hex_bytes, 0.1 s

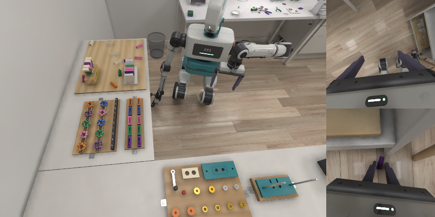R -91 1517 1079, -35 94 3, 10 0 99, 33. L 394 728 671, 0 100 0, -98 0 21, 128. Base. Camera 1532, 2 83 56, 100 -2 0

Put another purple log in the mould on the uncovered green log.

800800800800800800E5C800800800800800800000800800800
